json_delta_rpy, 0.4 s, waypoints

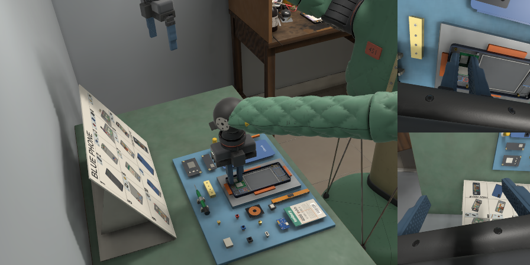R 782 -300 343, 0 0 -100, 0 100 0, 110. L 788 27 41, 0 0 -100, -96 27 0, 15. Camera 1265 716 829, -39 -70 -60, -83 55 -10

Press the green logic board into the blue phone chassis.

{"right": {"position": {"x": 0.1, "y": 0.3, "z": -0.1}, "rotation": {"roll": -0.1, "pitch": -0.1, "yaw": 0.0}}, "left": {"position": {"x": -3.4, "y": 9.4, "z": 2.0}, "rotation": {"roll": -0.1, "pitch": -0.1, "yaw": 0.0}}}
